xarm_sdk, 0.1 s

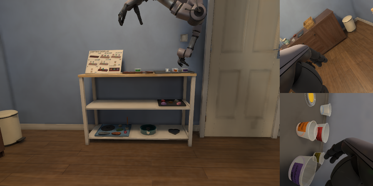R -174 -452 877, -71 -38 -60, 47 -88 0, 79, tips 15 0 125, 25 93 126, 5 94 125, -11 40 66, -27 37 59. L 346 287 1141, 0 0 -100, -100 0 0, 96, tips 15 12 123, 26 -105 124, 5 -106 125, -16 -106 122, -40 -102 103. Base. Camera 279 1209 913, 3 -98 -20, -100 -2 -2
right.set_servo_cartesian([-173.7, -452.3, 876.5, 180.0, 53.4, 28.0])
right.set_gripper_position(698)
right.move_thumb(15.1, -0.3, 124.6)
right.move_index(24.7, 93.3, 125.7)
right.move_middle(5.0, 93.7, 125.4)
right.move_ring(-11.3, 39.9, 65.9)
right.move_little(-27.0, 37.3, 59.4)
left.set_servo_cartesian([346.4, 286.9, 1141.0, 180.0, 0.0, -89.9])
left.set_gripper_position(850)
left.move_thumb(15.0, 12.0, 123.1)
left.move_index(25.9, -105.4, 124.4)
left.move_middle(5.0, -106.2, 125.3)
left.move_ring(-16.1, -106.3, 121.7)
left.move_little(-39.7, -102.0, 103.2)
base.move(0.0, 0.0, 0.0)

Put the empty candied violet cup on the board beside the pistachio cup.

right.set_servo_cartesian([-172.9, -451.6, 864.5, 180.1, 53.4, 28.1])
right.set_gripper_position(702)
right.move_thumb(15.0, -0.3, 124.6)
right.move_index(24.8, 93.8, 125.7)
right.move_middle(5.0, 93.5, 125.3)
right.move_ring(-11.4, 40.0, 65.6)
right.move_little(-27.2, 37.2, 59.5)
left.set_servo_cartesian([346.4, 287.0, 1141.0, 180.0, 0.0, -90.0])
base.move(0.0, -0.1, 0.0)
